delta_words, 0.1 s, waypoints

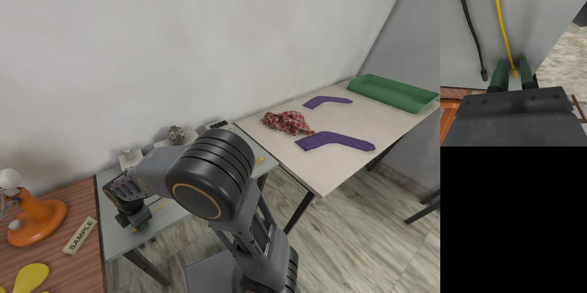R -269 574 241, -6 99 -8, 81 1 -58, 24. Base. Camera 589, 0 68 73, 100 0 0

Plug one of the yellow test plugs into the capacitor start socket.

R left 1 close 24 B500500500
